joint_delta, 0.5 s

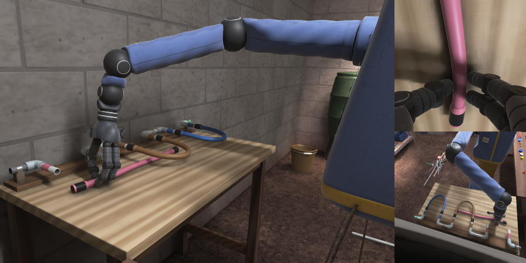R joints 96 -5 -109 72 -60 17 -13, 778 317 28, -7 23 -97, -100 -8 5, 18, tips 0 -21 176, 15 19 179, -15 19 178. Torso joints 624. Base. Camera -27 760 395, 65 -72 -24, -74 -67 4

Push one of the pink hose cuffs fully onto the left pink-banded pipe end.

R500499500499499500501485t500504499i500496499m500497499 B500500500
